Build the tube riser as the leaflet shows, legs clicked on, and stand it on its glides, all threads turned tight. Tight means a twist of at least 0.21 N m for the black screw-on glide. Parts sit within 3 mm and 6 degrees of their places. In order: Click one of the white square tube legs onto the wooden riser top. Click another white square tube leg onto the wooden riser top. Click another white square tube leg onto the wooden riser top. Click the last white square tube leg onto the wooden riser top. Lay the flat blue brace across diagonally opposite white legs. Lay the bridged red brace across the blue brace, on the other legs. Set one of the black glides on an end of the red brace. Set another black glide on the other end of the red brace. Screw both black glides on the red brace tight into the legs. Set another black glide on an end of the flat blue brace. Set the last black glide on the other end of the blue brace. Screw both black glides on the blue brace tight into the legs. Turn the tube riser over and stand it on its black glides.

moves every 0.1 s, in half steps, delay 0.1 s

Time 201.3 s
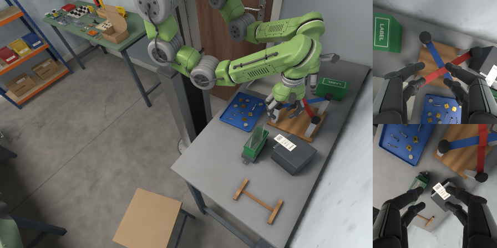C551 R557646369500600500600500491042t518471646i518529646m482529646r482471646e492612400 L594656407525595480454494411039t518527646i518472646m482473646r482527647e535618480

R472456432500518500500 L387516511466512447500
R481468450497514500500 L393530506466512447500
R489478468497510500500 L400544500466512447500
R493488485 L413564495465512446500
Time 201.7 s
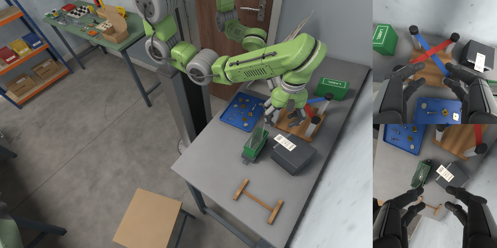C551 R551637354500600500597500477042t518471646i518529646m482529646r482471646e492602394 L570659409557569456444493417039t518527646i518472646m482473646r482527647e530621515

L428580491467510445500
L448584490471508450500
L464574492475508458500
Re493462507 L479556495482506470500
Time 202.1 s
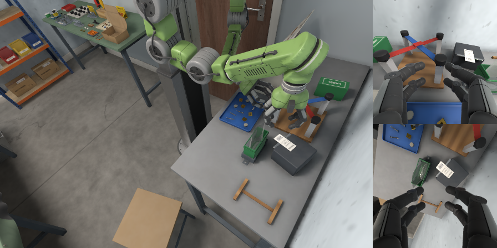C551 R551636352500600500597500476042t518471646i518529646m482529646r482471646e492601394 L559672407572538442439497421039t518527646i518472646m482473646r482527647e539625512

Re493462507 L490536498489504480500
L496518499
L499506502498500499500
hold
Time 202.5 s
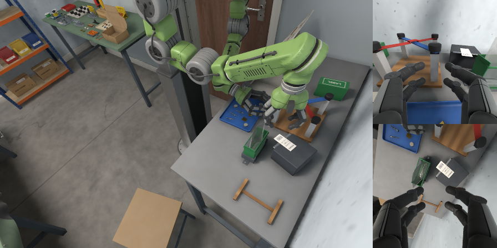C551 R550636352500600500597500476042t518471646i518529646m482529646r482471646e492601394 L556680406575521438436500423039t518527646i518472646m482473646r482527647e539629505

L500498503500500500500
hold
L501500498
L506502495
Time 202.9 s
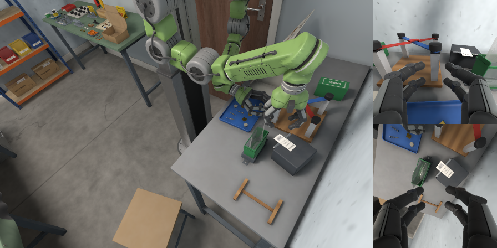C551 R551636352500600500597500476042t518471646i518529646m482529646r482471646e492601394 L556680407575521438436500423039t518527646i518472646m482473646r482527647e539629505

L512504489
L519506484
L524506480
L528506478
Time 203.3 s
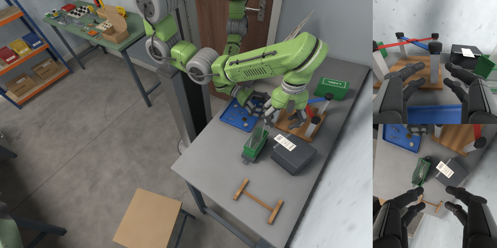C551 R550636352500600500597500476042t518471646i518529646m482529646r482471646e492601394 L559681404575521438436500423039t518527646i518472646m482473646r482527647e536629504

L525506478
L521506481
L514504488
L509502494
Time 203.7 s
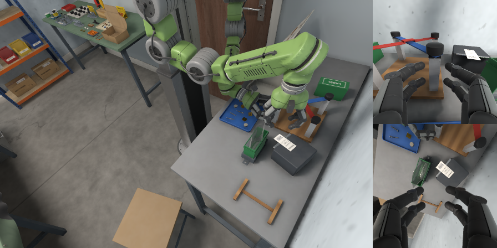C551 R551636352500600500597500476042t518471646i518529646m482529646r482471646e492601394 L564683400575521438436500423039t518527646i518472646m482473646r482527647e534630502

hold
hold
L499498502500498500500
hold
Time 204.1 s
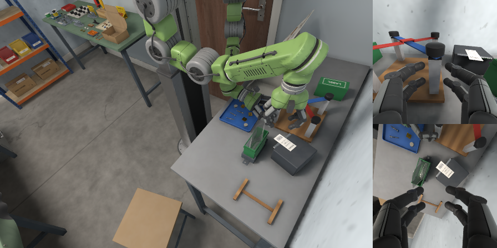C551 R550636352500600500597500476042t518471646i518529646m482529646r482471646e492601394 L565683399575521438436500423039t518527646i518472646m482473646r482527647e533630502

hold
Lt500498500i500502500m500502500r500497500
Lt500492500i500508500m500508500r500492500
Lt500488500i500512500m500511500r500488500
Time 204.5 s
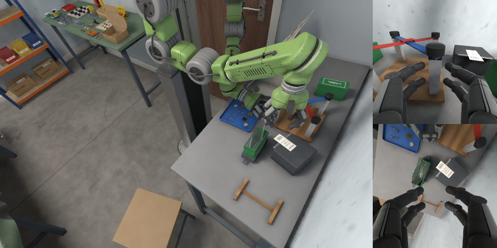C551 R551636352500600500597500476042t518471646i518529646m482529646r482471646e492601394 L566683399576521438437500422037t518526646i518473646m482474646r482526647e533630501

Lt500488500i500512500m500511500r500488500
Lt500495500m500508500r500496500
Lt500488495i500517493m500517493r500482492
Lt500472484i500539475m500539476r500461475
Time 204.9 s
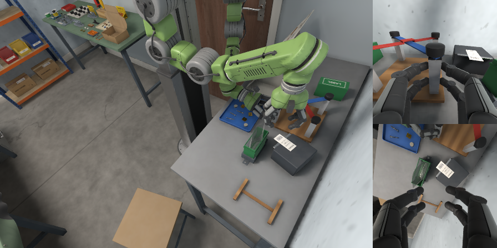C551 R550636352500600500597500476042t518471646i518529646m482529646r482471646e492601394 L565683399576521438437500422019t518517647i518482647m482482647r482517647e533630501

Lt500460470i500552454m500552455r500447454
Lt500460470i500552453m500552454r500448453
Li500552455m500552455r500448455
Lt500461472
Lt500462472r500449456
R499498502
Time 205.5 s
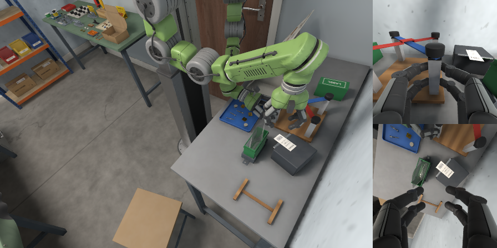C551 R550636352500600500597500476042t518471646i518529646m482529646r482471646e492601394 L566683398576521438437500422014t519514645i518484645m482484645r482515645e533630501

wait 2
L496496502
L496490502
L497482500
L498474499497500500500
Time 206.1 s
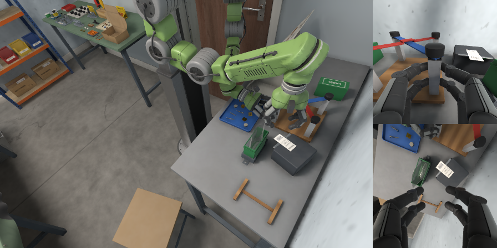C551 R551636352500600500597500476042t518471646i518529646m482529646r482471646e492601394 L566682399576521438437500422014t519514645i518484646m482484645r482515645e533630502

L498464499493498503500
L498458496487496505500
L499450494480492508500
L500446493473488510500
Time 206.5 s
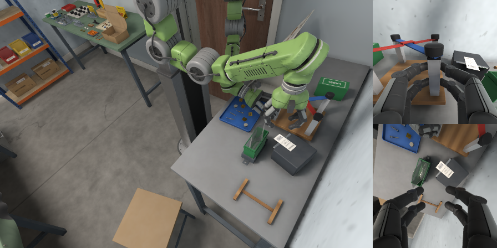C551 R551636352500600500597500476042t518471646i518529646m482529646r482471646e492601394 L566676398576521439439492421014t519514645i518484646m482485645r482515645e534629504

L501444491465484515500i500553453m500551457
L503444492459482517500
L505444493454482517500
L507446497454482517500
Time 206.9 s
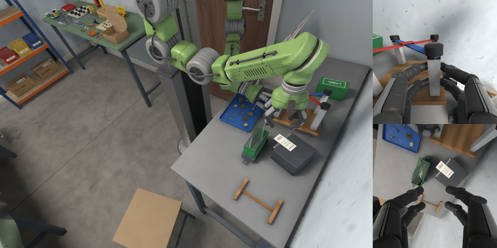C551 R551636352500600500597500476042t518471646i518529646m482529646r482471646e492601394 L567666397580518443451463421014t519514645i518483646m482485644r482515645e534629503

L507448500452482515500
L507450505452482515500
L509452509452482515500
L509454511451484514500
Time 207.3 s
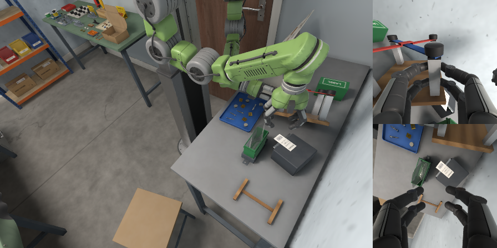C551 R551636352500600500597500476042t518471646i518529646m482529646r482471646e492601394 L569654397585512449472429436014t519514645i518484646m482485644r482515645e533629502

L510464514452484513500i500552454m500550459
L508472516450486512500
L507482517450486512500
L506490519449488510500
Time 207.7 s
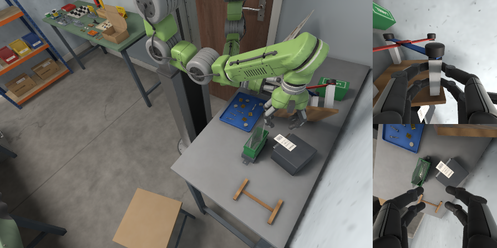C551 R551636352500600500597500476042t518471646i518529646m482529646r482471646e492601394 L572649400589507456488408463014t519514645i518484645m482485644r482515645e533629501

L505498521449488510500
L507506522453488508500i500551457r500448454
L505508521461490507500
L503508517467494506500i500550460m500549461
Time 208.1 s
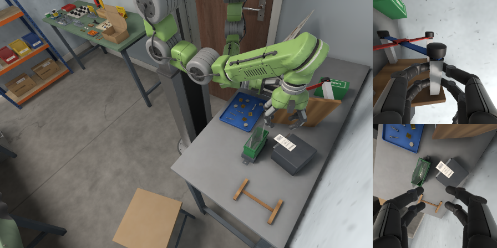C551 R551636352500600500597500476042t518471646i518529646m482529646r482471646e492601394 L573650404592502461498400491014t519515645i518485644m482486644r482516646e533630501

L501504513476496503500
L500502510483496500500
hold
L499498502495500497500
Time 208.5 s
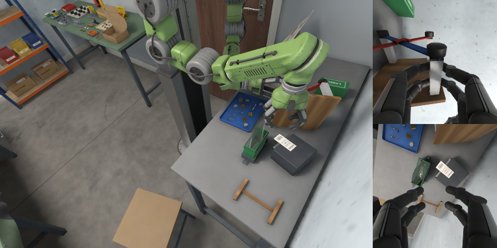C551 R551636352500600500597500476042t518471646i518529646m482529646r482471646e492601394 L574651406593500464502400507014t519515645i518485644m482485644r482516646e533630500

hold
L499496502497500493500
hold
hold
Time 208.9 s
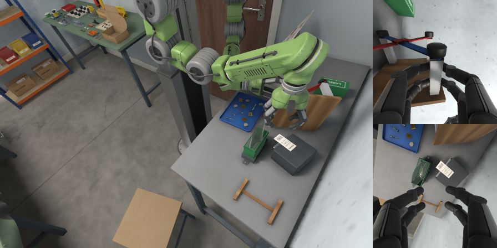C551 R551636352500600500597500476042t518471646i518529646m482529646r482471646e492601394 L574652406593499464501400507014t519515645i518485644m482485644r482516646e533630500

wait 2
Lt500460471r500447452
hold
L496498502
L499502502496500492500
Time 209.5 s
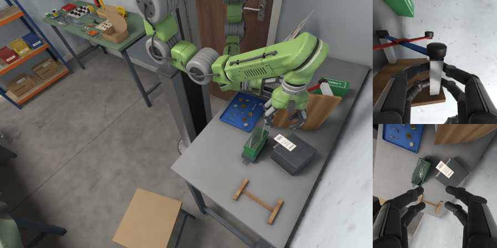C551 R551636352500600500597500476042t518471646i518529646m482529646r482471646e492601394 L574652406593499464501400507014t519515645i518485644m482485644r482516646e533630500

L499510502496500488500
L500520503494500484500
L500524503494500484500
L502524501495502487500
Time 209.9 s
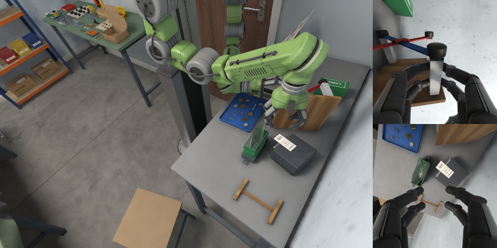C551 R551636352500600500597500476042t518471646i518529646m482529646r482471646e492601394 L574655406593492464495401510014t519515645i518485644m482485644r482516646e532631497

L500520500497500490500i500550461m500549462
L499512502
L499506502
hold
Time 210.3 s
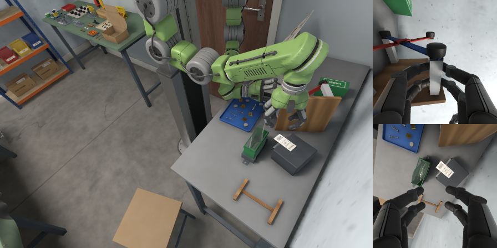C551 R551636352500600500597500476042t518471646i518529646m482529646r482471646e492601394 L574658406592487464490401511014t519515645i518485644m482485644r482516646e532632495

hold
hold
L500502503500500503500t500475487i500532483m500532483r500464478
Lt500498499i500504499m500504499r500496499
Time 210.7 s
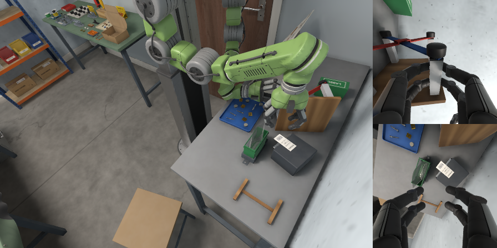C551 R550636352500600500597500476042t518471646i518529646m482529646r482471646e492601394 L574659406592487464491401511015t519516645i518485644m482486644r482516646e532632495

L500500503500500500500t500501500i500500501m500500501r500500501
Lt500501500i500499500m500499500r500501500
Lt500501500i500499500m500499500
Lt500501499i500498499m500498499r500501499
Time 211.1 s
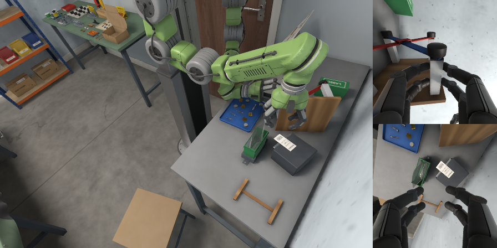C551 R550636352500600500597500476042t518471646i518529646m482529646r482471646e492601394 L574659406592487464491401511020t519519646i518483645m482483645r482519647e532632495

L500500503t500507500i500492501m500492501r500508500
Lt500509500i500489501m500489501r500510499
Lt500507501i500492502m500491502r500508500
Lr500503500
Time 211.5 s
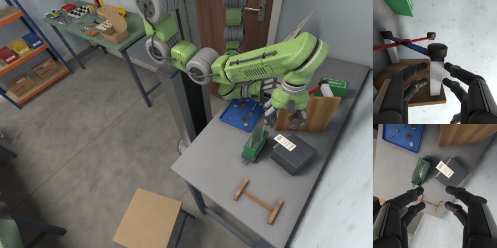C551 R551636352500600500597500476042t518471646i518529646m482529646r482471646e492601394 L574659406593487464491401511037t519527646i518474646m482474646r482527646e532632495

hold
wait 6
L495500504
L487500505
L476502510
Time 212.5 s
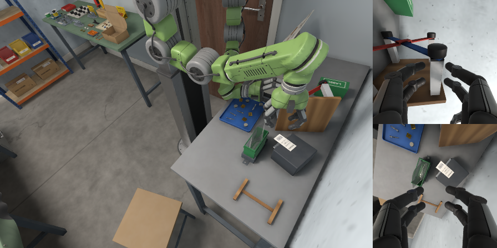C551 R551636352500600500597500476042t518471646i518529646m482529646r482471646e492601394 L573659406592487464491401511039t519528646i518473646m482473646r482528646e532632495

L466504513501500498500
L459506517507498497500
L460504516515496496500
L466500510526492491500
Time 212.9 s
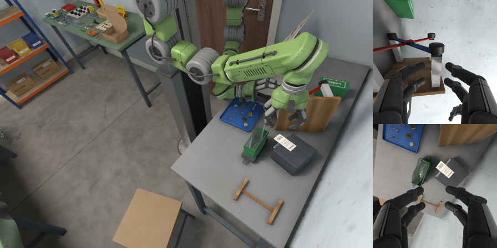C551 R551636352500600500597500476042t518471646i518529646m482529646r482471646e492601394 L566660409593487464489401508039t519528646i518473646m482473646r482528646e532632495

L475500504538488488500
L486498500552486485500
L493496495561484482500
L496496495564484482500
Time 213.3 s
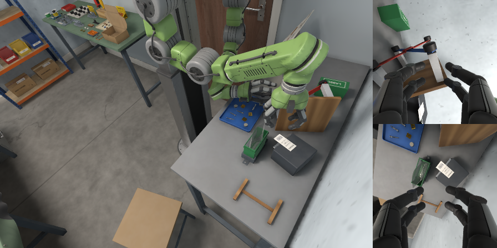C551 R551636352500600500597500476042t518471646i518529646m482529646r482471646e492601394 L562660410594489469480407471039t519528646i518473646m482473646r482528646e532632491

L495496494566484483500
L496496495568484484500
L497496493566484486500
L497498493568484487500
